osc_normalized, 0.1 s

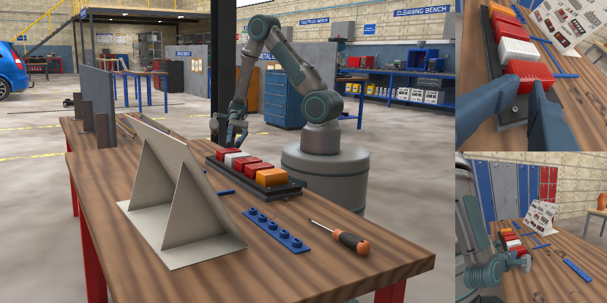R 303 -226 939, 57 71 -41, 82 -55 17, 18. Base. Camera 1087 1058 1301, -50 -83 -25, -86 51 1

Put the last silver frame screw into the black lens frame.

[0.114, -0.087, 0.046, -0.011, 0.012, -0.035, 0.59, 0.000, 0.000, 0.000]
